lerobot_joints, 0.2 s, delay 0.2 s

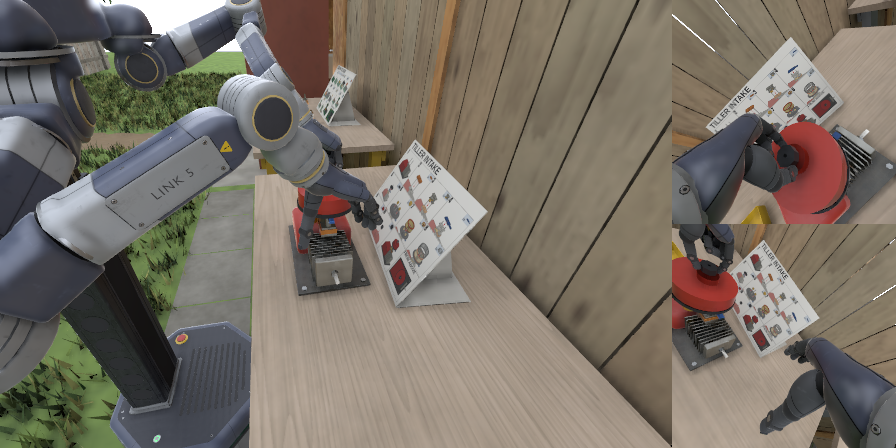R joints 77 71 -72 109 76 -75 1, 464 -289 320, 0 1 -100, 91 42 0, 96, tips 15 -12 123, 21 106 124, 4 107 126, -13 107 122, -28 105 102. L joints 19 109 -112 101 65 -54 82, 502 12 279, 0 1 -100, -97 24 0, 16, tips 16 -25 124, 15 -70 125, 7 -44 67, -10 -40 59, -21 -40 54. Torso joints 631. Base. Camera 380 -688 606, 18 81 -56, 98 -20 1
{"right_j1.pos": 77.0, "right_j2.pos": 71.0, "right_j3.pos": -71.7, "right_j4.pos": 108.6, "right_j5.pos": 76.4, "right_j6.pos": -75.3, "right_j7.pos": 0.8, "right_grip.pos": 100, "right_thumb_x.pos": 14.8, "right_thumb_y.pos": -12.4, "right_thumb_z.pos": 122.9, "right_index_x.pos": 21.3, "right_index_y.pos": 105.6, "right_index_z.pos": 123.9, "right_middle_x.pos": 4.4, "right_middle_y.pos": 106.8, "right_middle_z.pos": 125.6, "right_ring_x.pos": -12.6, "right_ring_y.pos": 106.9, "right_ring_z.pos": 121.7, "right_little_x.pos": -28.4, "right_little_y.pos": 104.7, "right_little_z.pos": 102.0, "left_j1.pos": 19.4, "left_j2.pos": 108.5, "left_j3.pos": -111.6, "left_j4.pos": 101.0, "left_j5.pos": 64.9, "left_j6.pos": -54.2, "left_j7.pos": 81.5, "left_grip.pos": 17, "left_thumb_x.pos": 15.8, "left_thumb_y.pos": -25.4, "left_thumb_z.pos": 124.2, "left_index_x.pos": 15.2, "left_index_y.pos": -69.7, "left_index_z.pos": 125.3, "left_middle_x.pos": 6.7, "left_middle_y.pos": -43.6, "left_middle_z.pos": 66.8, "left_ring_x.pos": -9.5, "left_ring_y.pos": -39.9, "left_ring_z.pos": 59.1, "left_little_x.pos": -20.7, "left_little_y.pos": -40.1, "left_little_z.pos": 53.8, "t1.pos": 631.4, "forward.pos": 0.0, "left.pos": 0.0, "turn_left.pos": 0.0}

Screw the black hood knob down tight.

{"right_j1.pos": 77.1, "right_j2.pos": 71.1, "right_j3.pos": -71.7, "right_j4.pos": 108.7, "right_j5.pos": 76.4, "right_j6.pos": -75.4, "right_j7.pos": 0.9, "right_grip.pos": 100, "right_thumb_x.pos": 15.6, "right_thumb_y.pos": -12.6, "right_thumb_z.pos": 123.3, "right_index_x.pos": 21.5, "right_index_y.pos": 106.0, "right_index_z.pos": 124.7, "right_middle_x.pos": 4.4, "right_middle_y.pos": 107.3, "right_middle_z.pos": 125.0, "right_ring_x.pos": -12.6, "right_ring_y.pos": 107.1, "right_ring_z.pos": 121.6, "right_little_x.pos": -28.4, "right_little_y.pos": 104.9, "right_little_z.pos": 102.1, "left_j1.pos": 28.6, "left_j2.pos": 105.6, "left_j3.pos": -109.5, "left_j4.pos": 97.3, "left_j5.pos": 86.2, "left_j6.pos": -34.9, "left_j7.pos": 28.2, "left_grip.pos": 1, "left_thumb_x.pos": 15.5, "left_thumb_y.pos": -39.8, "left_thumb_z.pos": 120.1, "left_index_x.pos": 17.8, "left_index_y.pos": -53.0, "left_index_z.pos": 120.3, "left_middle_x.pos": 6.7, "left_middle_y.pos": -44.6, "left_middle_z.pos": 63.2, "left_ring_x.pos": -9.5, "left_ring_y.pos": -40.9, "left_ring_z.pos": 57.1, "left_little_x.pos": -21.2, "left_little_y.pos": -41.0, "left_little_z.pos": 51.7, "t1.pos": 631.3, "forward.pos": -0.1, "left.pos": -0.1, "turn_left.pos": 0.0}
